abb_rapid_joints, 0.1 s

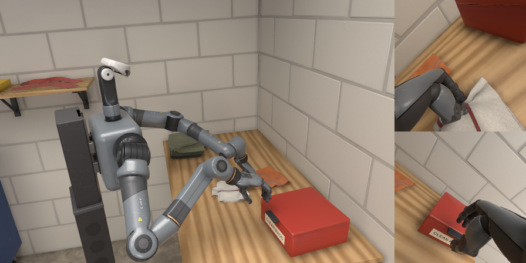R joints -19 43 8 141 16 -74 40, 465 -385 171, 25 -8 -97, 92 -28 26, 40, tips 17 19 123, 26 75 125, 6 75 125, -15 75 121. L joints 76 15 -84 70 67 -64 54, 591 -108 27, -32 12 -94, -88 33 34, 0, tips 15 -25 122, 23 -41 121, 6 -43 122, -13 -47 121. Torso joints 639. Base. Camera -120 -1192 844, 38 85 -37, 90 -43 -6
T_ROB_R: MoveAbsJ [-18.6,42.8,8.4,141.4,15.8,-74.0,40.0], vmax, fine, tool0;
T_ROB_R: g_MoveTo 40.2;
T_ROB_R: Set_thumb [16.8,18.5,123.1];
T_ROB_R: Set_index [26.1,75.3,124.6];
T_ROB_R: Set_middle [5.6,75.1,124.7];
T_ROB_R: Set_ring [-15.1,75.3,121.1];
T_ROB_L: MoveAbsJ [76.3,15.4,-83.9,69.8,66.8,-64.5,54.4], vmax, fine, tool0;
T_ROB_L: g_MoveTo 0.4;
T_ROB_L: Set_thumb [14.9,-25.1,122.4];
T_ROB_L: Set_index [23.0,-41.2,121.4];
T_ROB_L: Set_middle [5.6,-42.9,122.4];
T_ROB_L: Set_ring [-12.6,-47.3,120.8];
Set_torso [638.6];
Set_base [0.0,0.0,0.0];

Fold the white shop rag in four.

T_ROB_R: MoveAbsJ [-18.6,42.8,8.4,141.3,15.9,-74.0,40.0], vmax, fine, tool0;
T_ROB_R: g_MoveTo 40.4;
T_ROB_R: Set_thumb [16.7,18.3,123.1];
T_ROB_R: Set_index [26.1,76.0,124.6];
T_ROB_R: Set_ring [-15.4,75.3,121.1];
T_ROB_L: MoveAbsJ [76.6,13.4,-83.6,65.8,67.5,-63.8,52.3], vmax, fine, tool0;
T_ROB_L: g_MoveTo 0.0;
T_ROB_L: Set_thumb [20.8,-60.3,107.8];
T_ROB_L: Set_index [22.2,-25.3,111.3];
T_ROB_L: Set_middle [5.6,-36.2,117.9];
T_ROB_L: Set_ring [-13.0,-47.4,120.4];
